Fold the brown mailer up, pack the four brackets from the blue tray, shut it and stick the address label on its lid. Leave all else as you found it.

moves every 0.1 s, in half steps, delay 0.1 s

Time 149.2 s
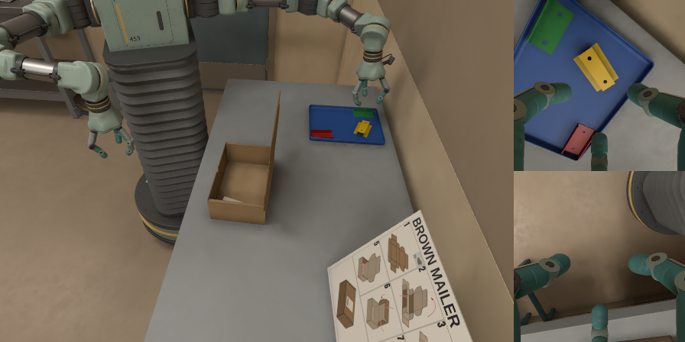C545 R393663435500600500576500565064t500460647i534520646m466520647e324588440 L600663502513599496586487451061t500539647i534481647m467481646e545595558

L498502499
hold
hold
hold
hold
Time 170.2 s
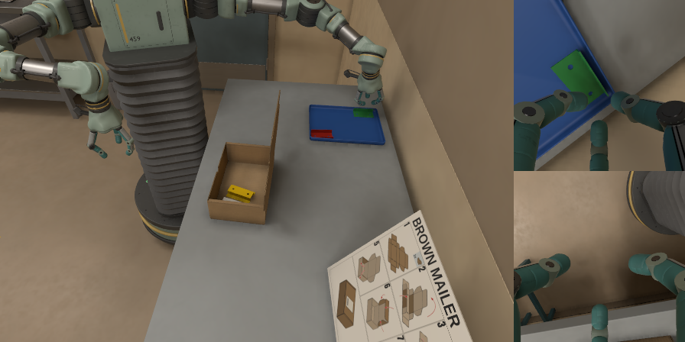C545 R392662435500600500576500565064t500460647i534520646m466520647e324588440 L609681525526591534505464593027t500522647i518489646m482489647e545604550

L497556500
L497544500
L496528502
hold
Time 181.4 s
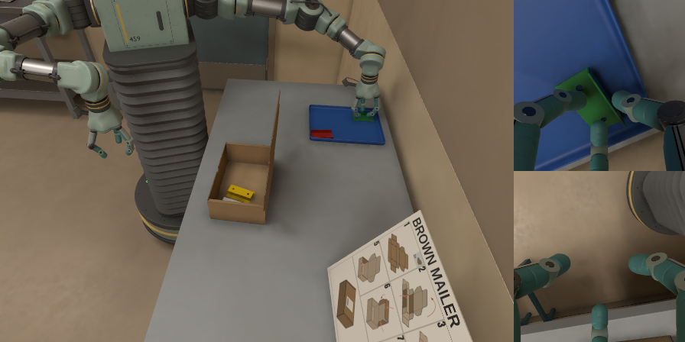C545 R392662435500600500576500565064t500460647i534520646m466520647e324588440 L607691522511599504506495600028t500522647i519489647m482489647e545607555

hold
L497502500
hold
hold
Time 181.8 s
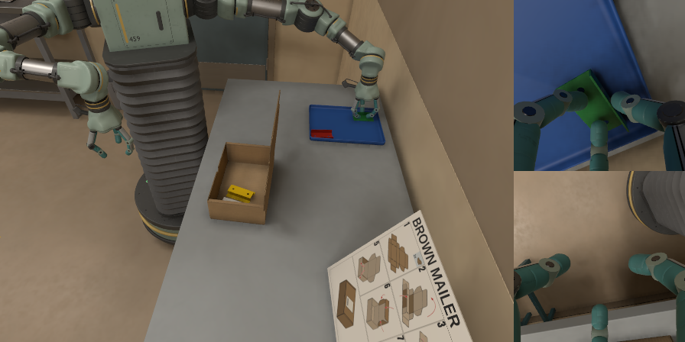C545 R392662435500600500576500565064t500460647i534520646m466520647e324588440 L607692522511599504506495600027t500522647i518489646m482489647e544608555

hold
Lt500495500i496502500m504503500
L498500503
Lt500500499m504503500
Lt500502500i497502501m505502500
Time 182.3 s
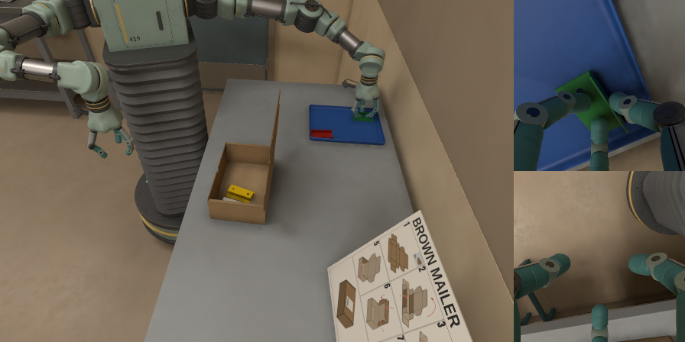C545 R392662435500600500576500565064t500460647i534520646m466520647e324588440 L607692522511599504506495600020t500520647i514491646m485492647e544608555

Li497502501m505502500
Lm505503500
Li497502501m505503500
Li496502501m505503500
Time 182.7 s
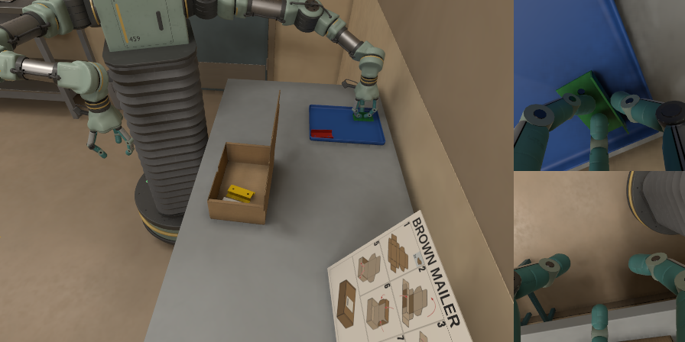C545 R392662435500600500576500565064t500460647i534520646m466520647e324588440 L607692522511599504506495600014t500522647i511494646m491494647e544608555

Lm505503500
Li496502500m505503499
Li496502500
Lt500486494i485508490m516509489
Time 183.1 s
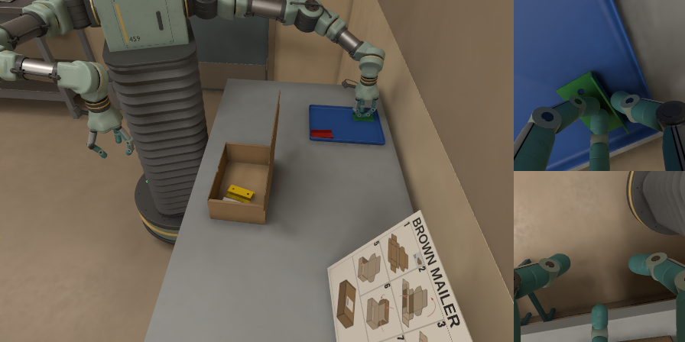C545 R392662435500600500576500565064t500460647i534520646m466520647e324588440 L607692522511599504506495600008t500521647i507497647m494497647e544608555

Lt500474486i472516476m529516474
Lt500468479i464519462m538519460
Lt500474482i465517464m536518462
Lt500477485i467516468m534517466
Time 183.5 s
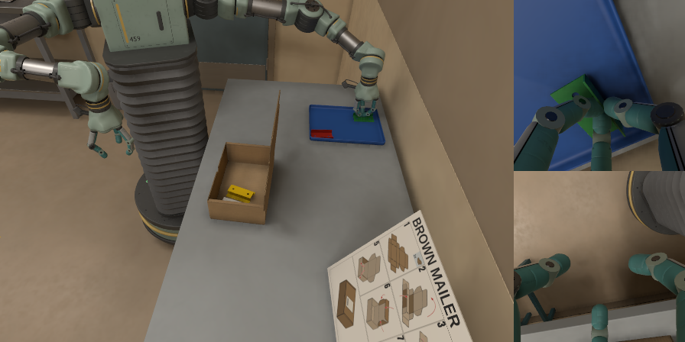C545 R392662435500600500576500565064t500460647i534520646m466520647e324588440 L607692522511599504506495600000t500512643i505500645m496500645e544608555

Lt500480488i470514473m531515471
Lt500484491i474512479m528513477
hold
hold
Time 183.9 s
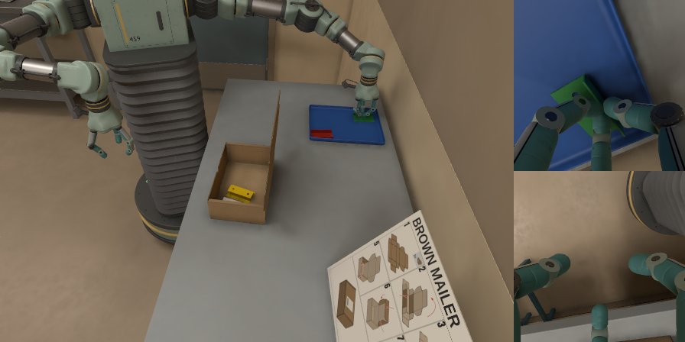C545 R392662435500600500576500565064t500460647i534520646m466520647e324588440 L607693522511599504506495600000t500513644i505500645m496500645e544608555

L497490500
L497480500
L497466498
L495452496i473512478
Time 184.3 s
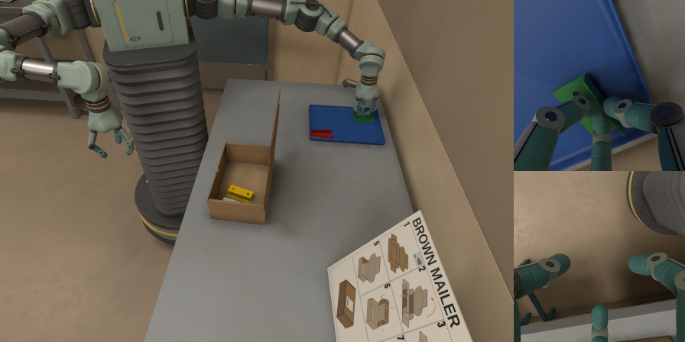C545 R393662435500600500576500565064t500460647i534520646m466520647e324588440 L607691522511599504506495600000t500513644i505500645m496500645e545607556

L486438495
L476424495500504500500
L455406494500526500500t500480488i470514474m531515472
L434392491499552502500t500478485i468515469m534516467
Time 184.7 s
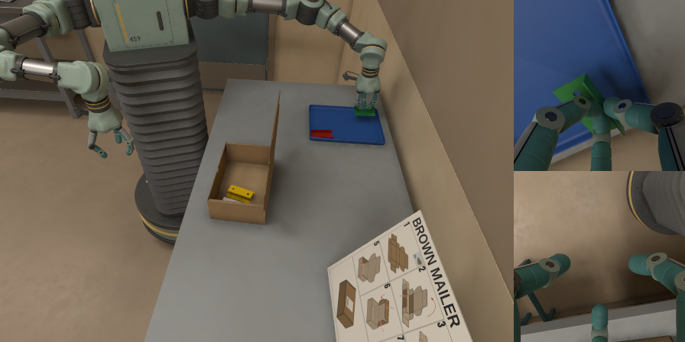C545 R392662435500600500576500565064t500460647i534520646m466520647e324588440 L604680521511599504509495599000t500512644i505500645m496500645e545601562

L407392491499572502500t500475483i465517464m536518462
L387404491499584502500i465517465m536518463
L370426491499588502500t500476484
L359444488499590502500e481478573
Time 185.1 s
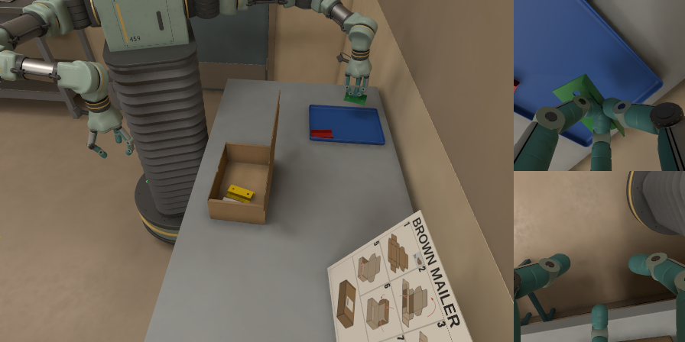C545 R392662435500600500576500565064t500460647i534520646m466520647e324588440 L588664519512599499550495587000t500512643i505500645m496500645e542594578

L353460487500590503500e481486560
L349470486499592504500
L347478485499592504500
L347482482499592504500
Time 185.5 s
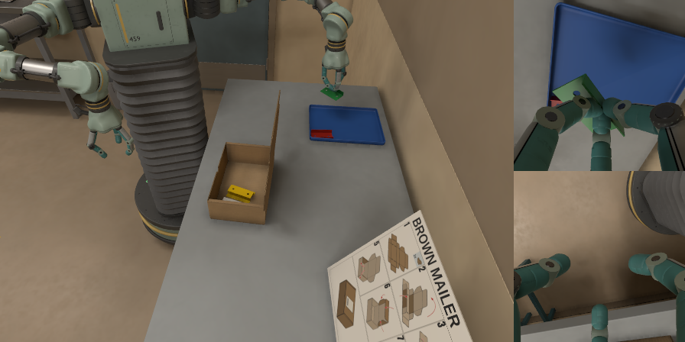C545 R392663435500600500576500565064t500460647i534520646m466520647e324588440 L565659517509599493586496551000t500512643i505500645m496500645e539591588

L348484477502590504500
L349486473502590504500
L351486467502590504500
L351486463500590503500
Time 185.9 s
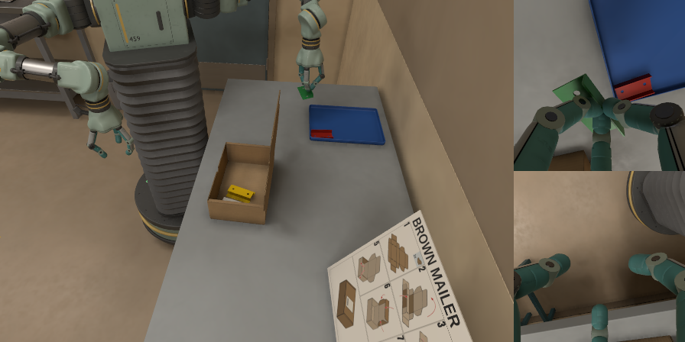C545 R392662435500600500576500565064t500460647i534520646m466520647e324588440 L540657512503600491600497503000t500512643i505500645m496500645e539590588

L357486454500590503500
L360486447502590501500
L364486435502590501500
L370486424502590501500
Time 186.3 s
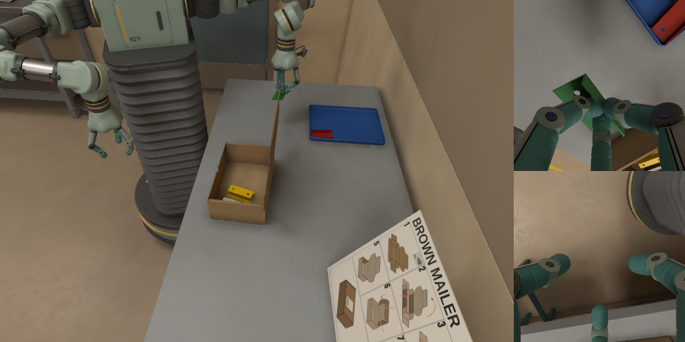C545 R392662435500600500576501565064t500460647i534520646m466520647e324588440 L517655504498600492589498454000t500512643i505500645m496500645e543593575

L379486411502590501500e519540333
L388486400502590501500e507530319
L399486388502590501500e492522312
L409488381502590501500
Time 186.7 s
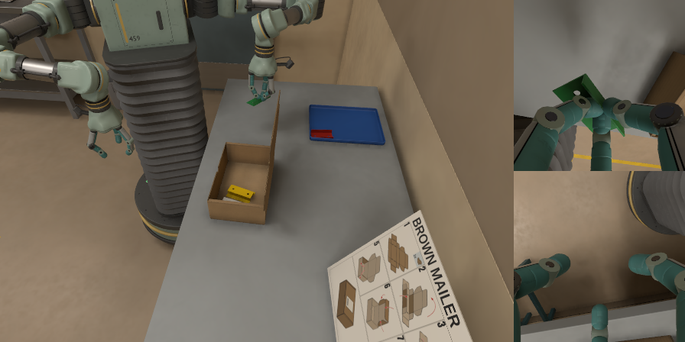C545 R393663435499600500576501565064t500460647i534520646m466520647e324588440 L499654488494600495555499417000t500512643i505500645m496500645e545599547

L419492374502590501500
L431500367500590500500
L445508362500590500500
L459518360498590499500
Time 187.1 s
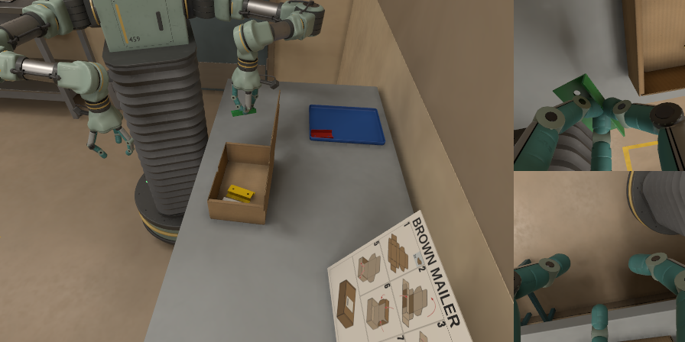C545 R392662435500600500576501565064t500460647i534520646m466520647e324588440 L487654467492600500508500400000t500512643i505500645m496500645e538600520

L473528358500588497500
L487536359500582497500
L497542366498558499500
L506542378498532499500
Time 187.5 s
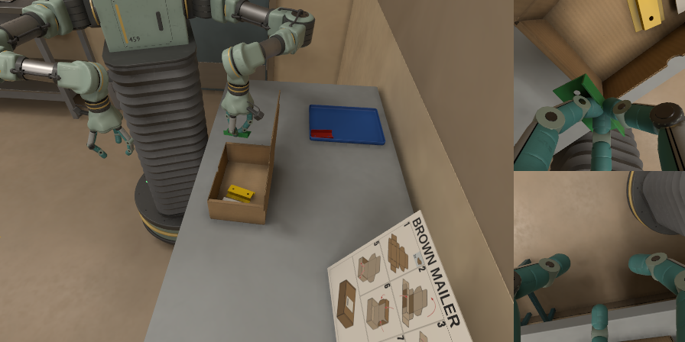C545 R392663435500600500576500565064t500460647i534520646m466520647e324588440 L484659444494600504463501407000t500512643i505500645m496500645e527599500

L510536403
L509528430
L507514460497500500500
hold
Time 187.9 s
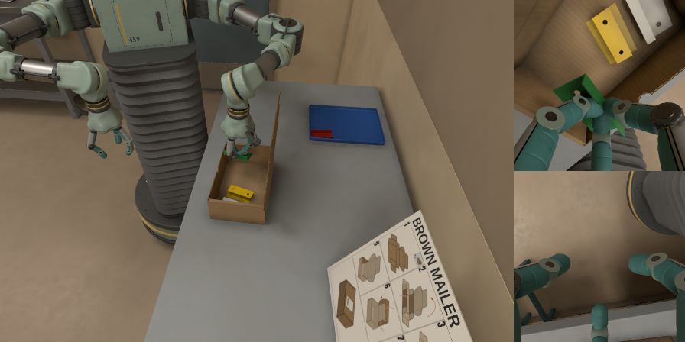C545 R392663435500600500576500565064t500460647i534520646m466520647e324588440 L485665430494600504458501409000t500512643i505500645m496500645e520601491

hold
hold
L499498502498500499500
hold
hold
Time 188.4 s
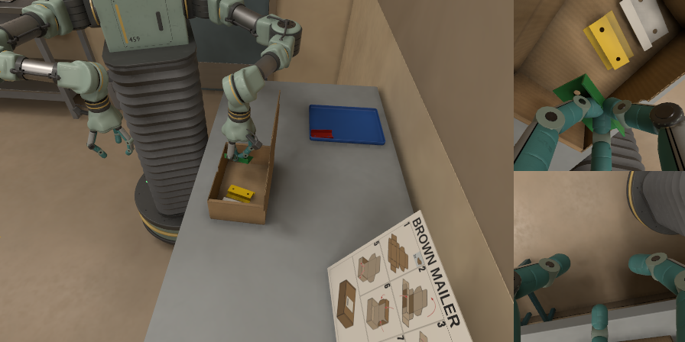C545 R392662435500600500576500565064t500460647i534520646m466520647e324588440 L485665429494600503458500409000t500512643i505500645m496500645e520601491

L499530504508498499500
L502564504514498498500
L502588504520496497500
L502590501517496497500
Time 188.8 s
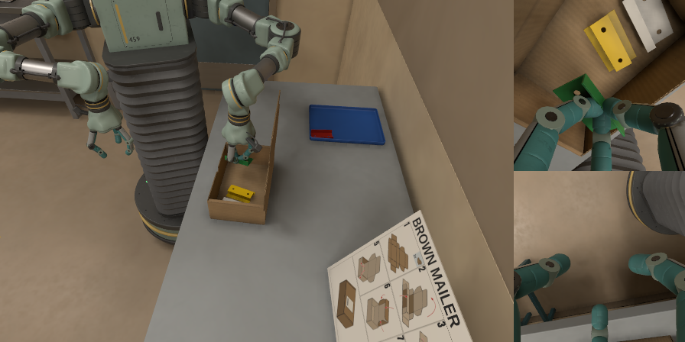C545 R392662435500600500576500565064t500460647i534520646m466520647e324588440 L485671430494600508458505409000t500512643i505500645m496500645e517605489

L499580502514498498500
L500570503508498499500
L498558503
L499550502
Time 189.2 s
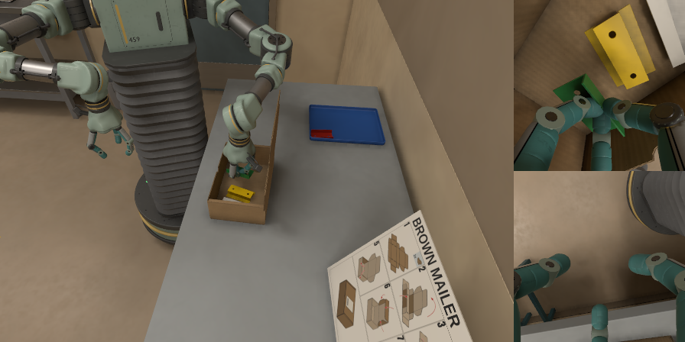C545 R392663435500600500576500565064t500460647i534520646m466520647e324588440 L485684430495599515460512409000t500512643i505500645m496500645e512612486

L499540502501500498500
L500532500
L498520499
hold
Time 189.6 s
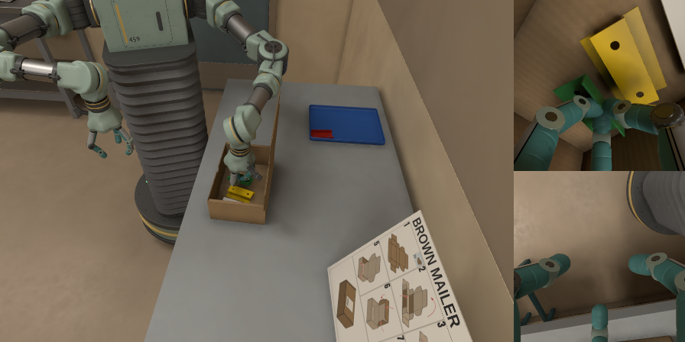C545 R392662435500600500576500565064t500460647i534520646m466520647e324588440 L485692430496599516460513409000t500512643i505500645m496500645e510615485

L499500502
hold
hold
hold
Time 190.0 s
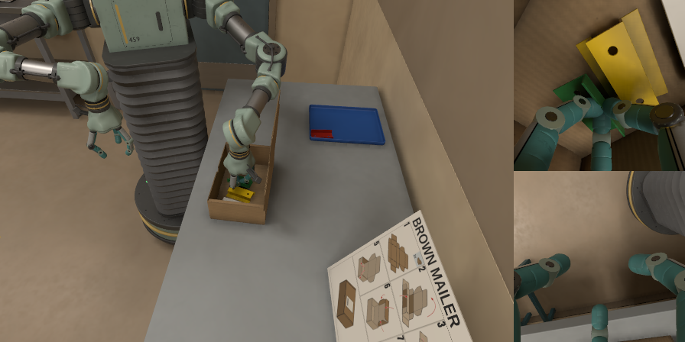C545 R392662435500600500576500565064t500460647i534520646m466520647e324588440 L485692429496599516460513409000t500512643i505500645m496500645e510615485

hold
L500496503
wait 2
Lt500478486i468515470m533516468
Lt500489494i483506486m517507485
Lt500503501i504495499m496495498
Lt500508503i512490502m487490501
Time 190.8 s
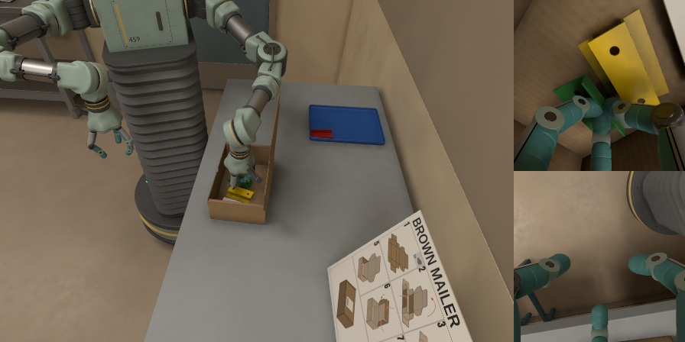C545 R392663435500600500576500565064t500460647i534520646m466520647e324588440 L486692429496599516460513409000t500512643i506498644m495498645e510615485

Lt500509504
Lt500508503i508495502
Lt500506503
Lt500505501
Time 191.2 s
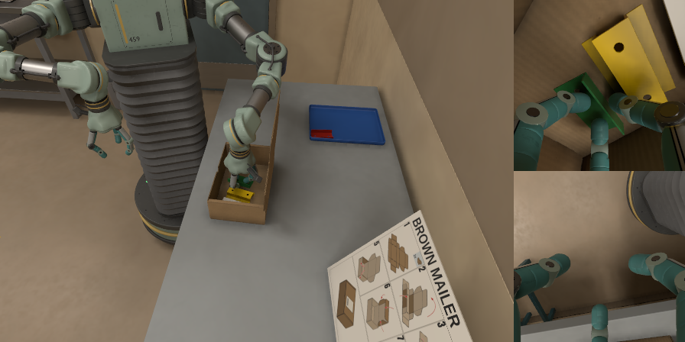C545 R392662435500600500576500565064t500460647i534520646m466520647e324588440 L486692429496599516460513409023t500520647i516490646m483490646e510615485

Lt500503501
hold
L499498504
L501496506
L502494507t500501501
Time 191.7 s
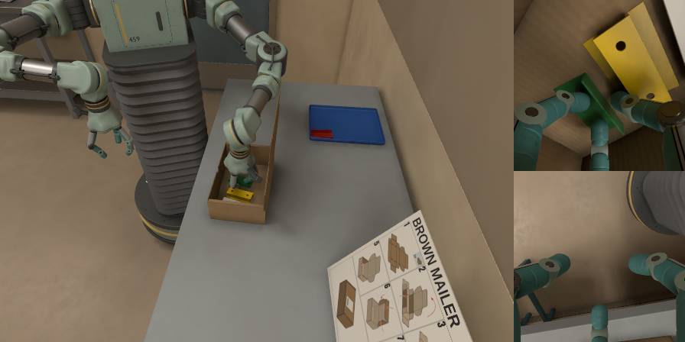C545 R392663435500600500576500565064t500460647i534520646m466520647e324588440 L486692430496599516460513409025t500522647i517490646m483490646e510615485

hold
Lt500499500
L499496504t500498499
Lt500498499
hold
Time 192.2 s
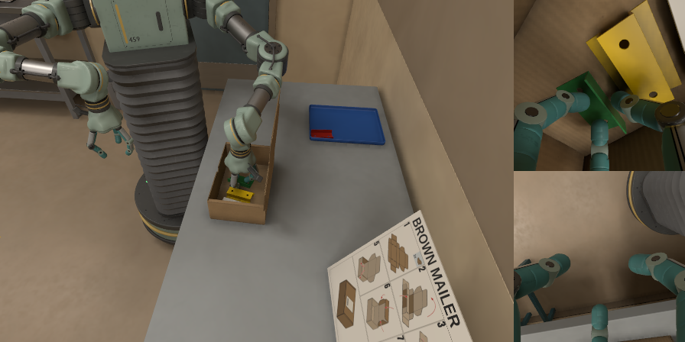C545 R392662435500600500576500565064t500460647i534520646m466520647e324588440 L486692430496599516460513409024t500521647i517490646m483490646e511615486

hold
L499482502t500501499i502499500m499499500
L499464502
L499434504t500501500m499499500
L497408508
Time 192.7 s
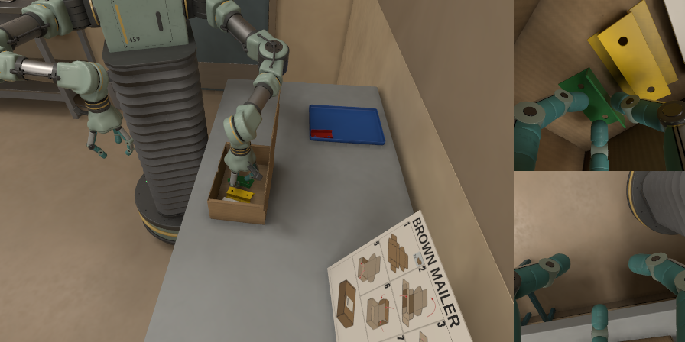C545 R392663435500600500576500565064t500460647i534520646m466520647e324588440 L486687430496599516460513409026t500521646i518489646m482489646e512612486

L491382516
L482370524
L482392539
L486424552502498501500
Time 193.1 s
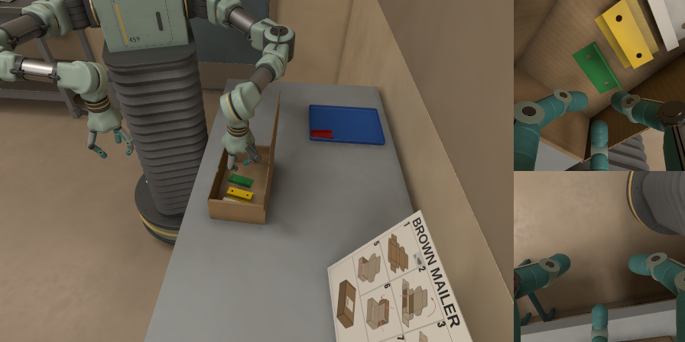C545 R392662435500600500576500565064t500460647i534520646m466520647e324588440 L484669433496599516460513409027t500522647i519489646m481489646e516601488

L490448574502488501500
L492456591500476500500
L495456605498452499500e563506576
L500456612497430498500
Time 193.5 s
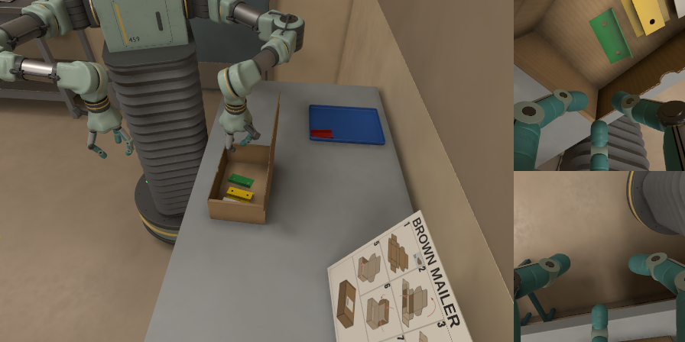C545 R392663435500600500576500565064t500460647i534520646m466520647e324588440 L483661446494599515471512405027t500522647i519489646m481489646e525598497

L506462616497414498500
L511468617498408496500
L519474616498406496500
L527478615498404496500
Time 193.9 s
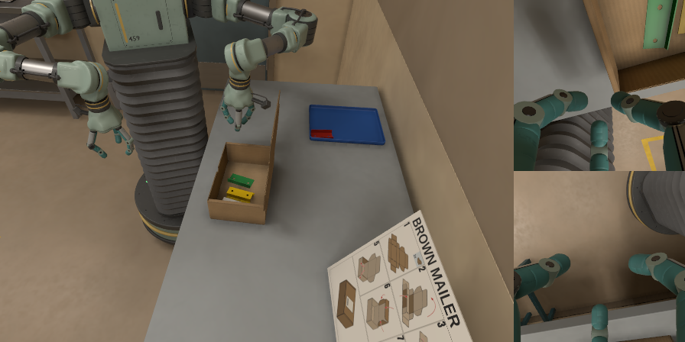C545 R392662435500600500576500565064t500460647i534520646m466520647e324588440 L484656464491599508519510402027t500522647i519489646m481489646e535601513

L536484613501404496500
L541490612501404496500
L549494608502406494500
L557496604502406494500
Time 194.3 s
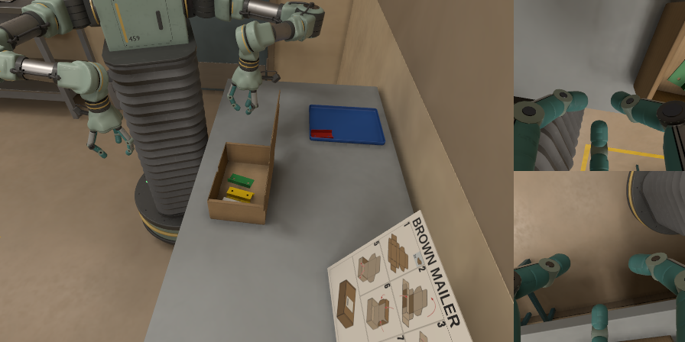C545 R392662435500600500576500565064t500460647i534520646m466520647e324588440 L491654482490599502567508426027t500522647i519489646m481489646e543602534

L568498597504406495500
L575500590504404495500
L584502582504404495500
L590504574504406495500
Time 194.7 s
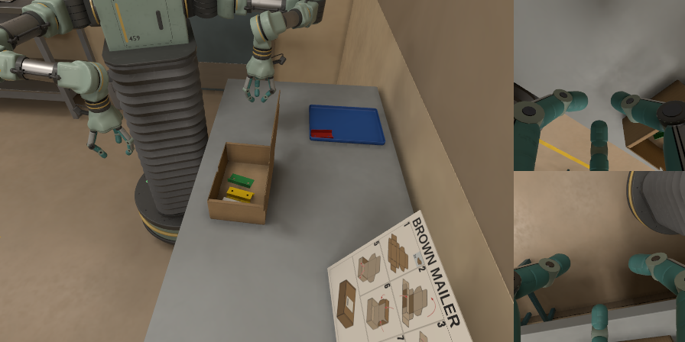C545 R392662435500600500576500565064t500460647i534520646m466520647e324588440 L503654497493600499595507471027t500522647i519489646m481489646e545599557

L595506563505406496500
L602508553505406496500
L606510541505406496500
L612512530505406496500
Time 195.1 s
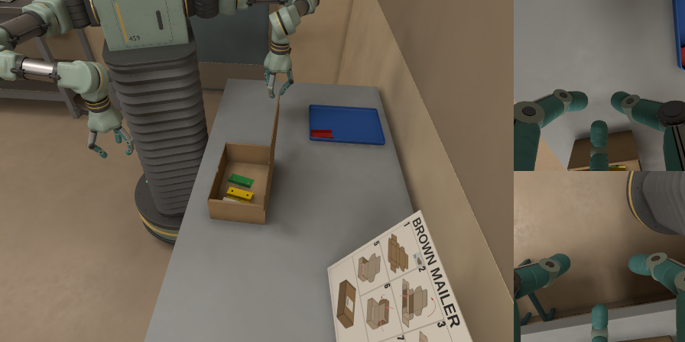C545 R392662435500600500576500565064t500460647i534520646m466520647e324588440 L520656506495600498597505523027t500522647i519489646m481489646e543593574

L611514517504406498500
L612516506506406499500
L612518493506406499500
L610520482506406499500
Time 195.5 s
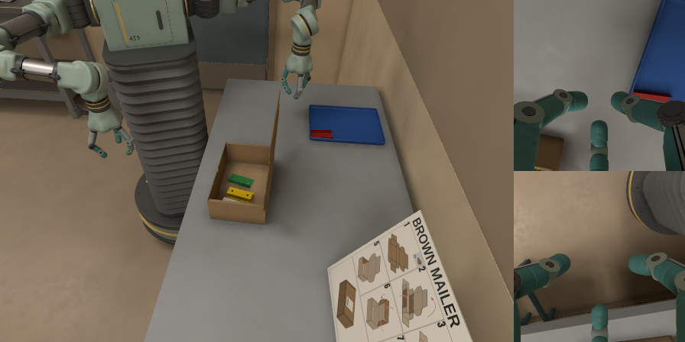C545 R392662435500600500576500565064t500460647i534520646m466520647e324588440 L539659507496600499572504569027t500522647i519489646m481489646e542591578

L609522471506406499500
L606524464506408499500
L600524459504418501500
L588522461503432500500
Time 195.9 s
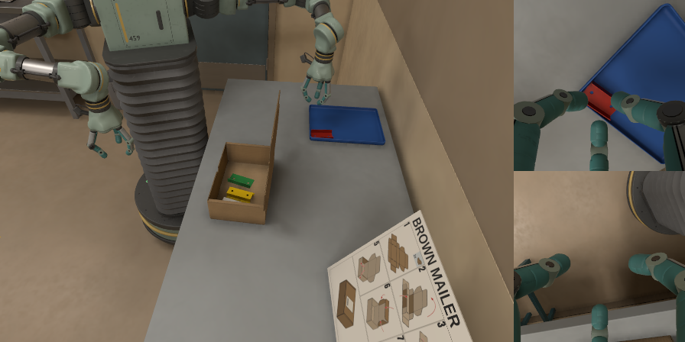C545 R392662435500600500576500565064t500460647i534520646m466520647e324588440 L556663501495600500528501596027t500522647i519489646m481489646e544595570

L569516467503456500500
L551512475
L528504486498492499500
hold
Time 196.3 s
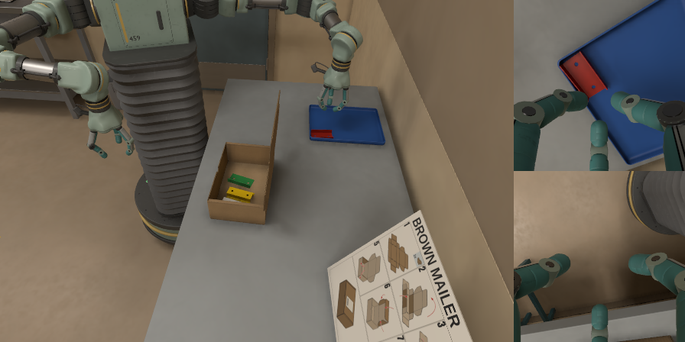C545 R392663435500600500576500565064t500460647i534520646m466520647e324588440 L566666496494600501509500600027t500522647i519489646m481489646e545599562

L503496500498500499500
hold
hold
L497498500
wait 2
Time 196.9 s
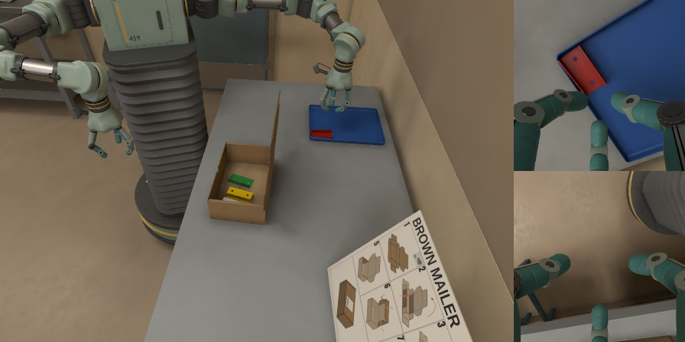C545 R392662435500600500576500565064t500460647i534520646m466520647e324588440 L567666496495600500509500600027t500522647i519489646m481489646e545599562

L494498501
hold
hold
hold
L490526500501496498500
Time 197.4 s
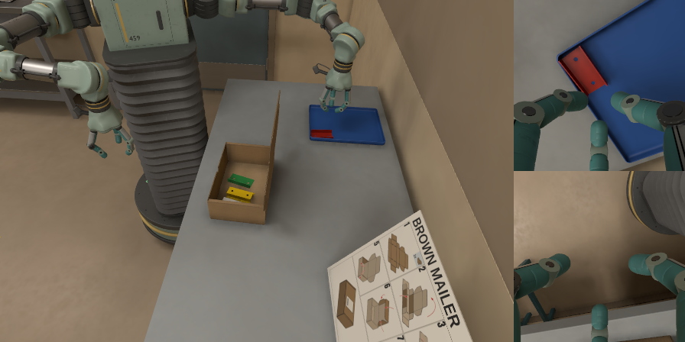C545 R392662435500600500576500565064t500460647i534520646m466520647e324588440 L567666496495600500509500600027t500522647i519489646m481489646e545599562

L482554497500492497500
L478574496500490497500
L478576496500490497500
L482568497
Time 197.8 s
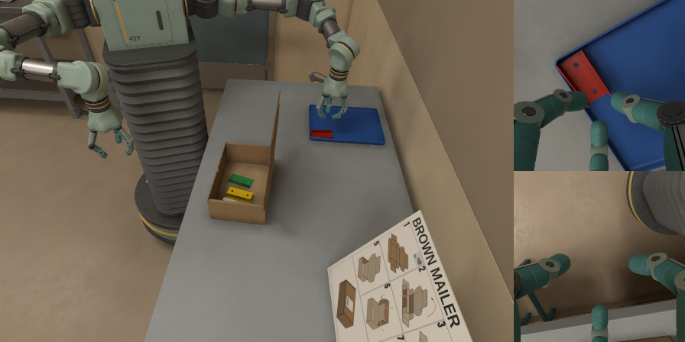C545 R392662435500600500576500565064t500460647i534520646m466520647e324588440 L564676495496600500504500600027t500522647i519489646m481489646e545602561

L487562498498496499500
L490552500498498499500
L494546501e499512487
L496538502
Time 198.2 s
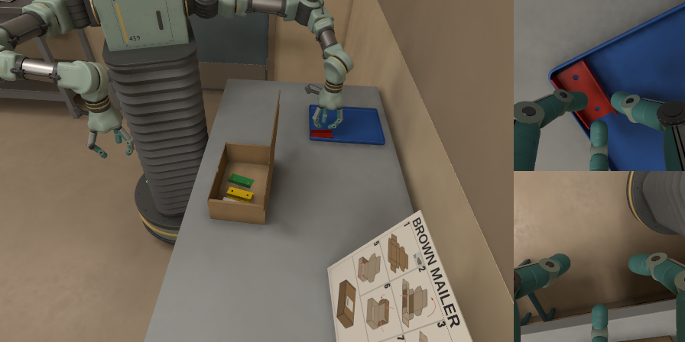C545 R392662435500600500576500565064t500460647i534520646m466520647e324588440 L563686495497600500503500600027t500522647i519489646m481489646e545605559

L499534502
L499526502
L499522502
hold
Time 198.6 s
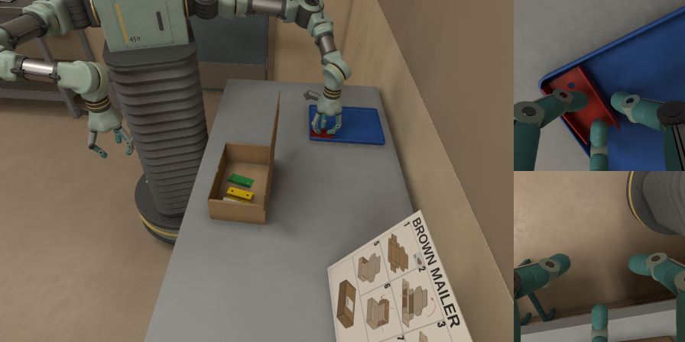C545 R392662435500600500576500565064t500460647i534520646m466520647e324588440 L563692495497600500503500600027t500522647i519489646m481489646e545606558

hold
L496498502
hold
hold
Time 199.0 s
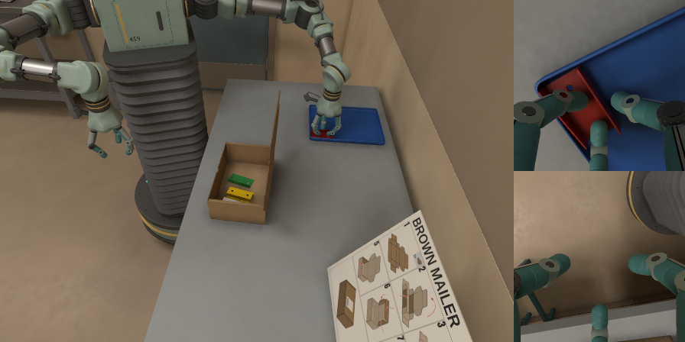C545 R392662435500600500576500565064t500460647i534520646m466520647e324588440 L563692495497600500503500600027t500522647i519489646m481489646e545607558

Lm499500501
Lt500495500i496502500m503502500
Lm504502500
Lt500495500i496502500m504502500
Lt500495500i496502500m504502500
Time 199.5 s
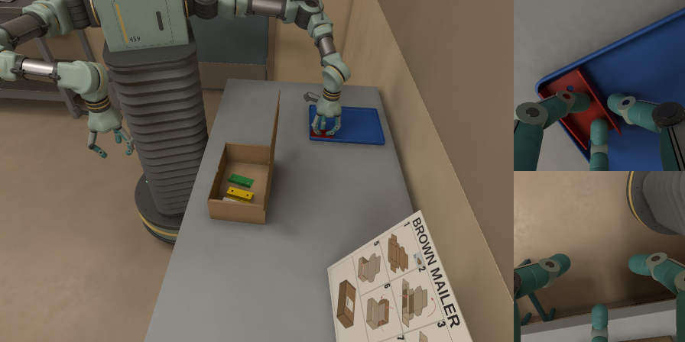C545 R392662435500600500576500565064t500460647i534520646m466520647e324588440 L563693495497600500503500600019t500517647i515491646m485491646e545606558

Lt500495500i496502500m503502500
Lt500495500i496503500m504502500
Lt500499500i496503500
Lt500501499i496503500m503502500
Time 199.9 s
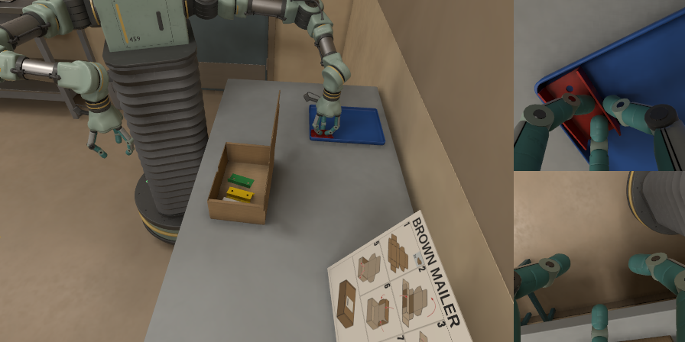C545 R392662435500600500576500565064t500460647i534520646m466520647e324588440 L563693495497600500503500600010t500513647i511494647m489493646e545606558

Li495502500m503502500
Li495502500m503502501
L499498502i495502500m503502500
Li497502500m504502500
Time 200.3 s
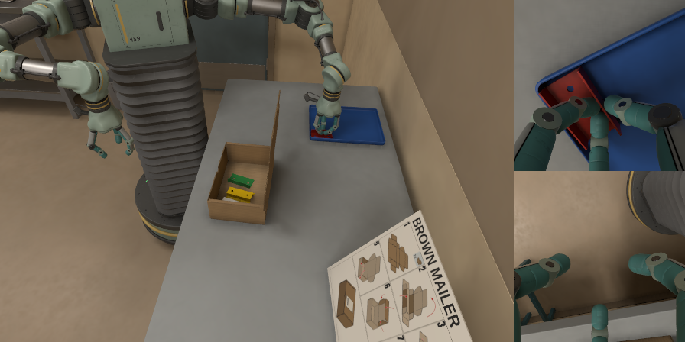C545 R392662435500600500576500565064t500460647i534520646m466520647e324588440 L563692495497600500503500600005t500514646i506496647m492495647e545607558

Lm505502500
Lt500495498i492504495m507504496
Lt500483490i477513482m521512483
Lt500473482i466519466m532518468
Lt500471479i463520461m535518463
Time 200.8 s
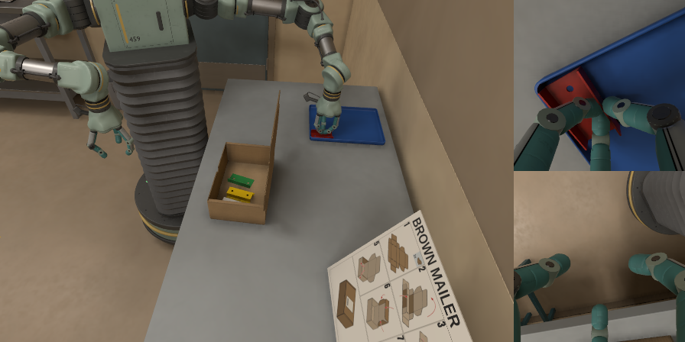C545 R392662435500600500576500565064t500460647i534520646m466520647e324588440 L563693495497600500503500600000t500511645i504499646m494499645e545607558

Lt500472480i464519462m534518465
Lt500473481
Lt500473481
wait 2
L499490502
